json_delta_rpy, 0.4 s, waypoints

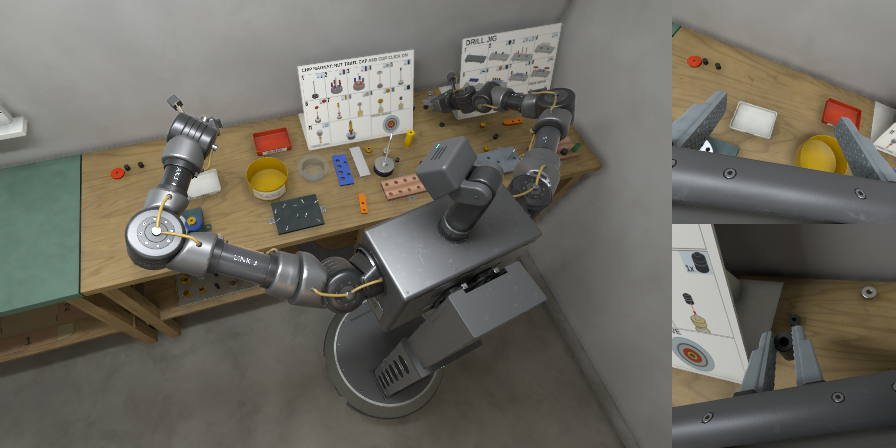R 701 -472 123, 76 13 -64, 18 -98 1, 18. L 651 418 409, 76 0 -65, 0 -100 0, 108. Base. Camera -172 424 1244, 41 -24 -88, -44 -90 4

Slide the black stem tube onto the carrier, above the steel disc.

{"right": {"position": {"x": -112.3, "y": 106.3, "z": 78.0}, "rotation": {"roll": 0.3, "pitch": 0.5, "yaw": 27.4}, "grip": 0.00}, "left": {"position": {"x": -0.1, "y": -0.2, "z": 0.1}}}
